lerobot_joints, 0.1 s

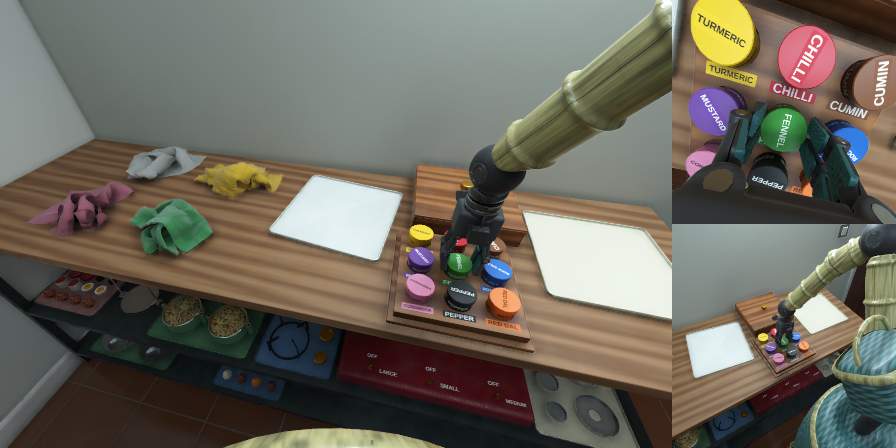R joints 154 15 3 126 -30 -31 35, 584 -265 887, 0 0 -100, -21 -98 0, 55. Torso joints 525. Base. Head 1 41. Camera 133 2 1382, 75 2 -66, 2 -100 0
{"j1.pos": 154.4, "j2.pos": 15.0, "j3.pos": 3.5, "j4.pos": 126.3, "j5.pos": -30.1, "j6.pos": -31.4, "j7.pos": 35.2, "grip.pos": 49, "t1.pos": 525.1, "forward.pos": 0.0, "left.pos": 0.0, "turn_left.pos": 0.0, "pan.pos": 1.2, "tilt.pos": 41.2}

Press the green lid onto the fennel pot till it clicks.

{"j1.pos": 154.4, "j2.pos": 15.1, "j3.pos": 3.6, "j4.pos": 126.2, "j5.pos": -29.9, "j6.pos": -32.1, "j7.pos": 35.0, "grip.pos": 60, "t1.pos": 524.5, "forward.pos": 0.0, "left.pos": 0.0, "turn_left.pos": 0.0, "pan.pos": 1.2, "tilt.pos": 41.2}
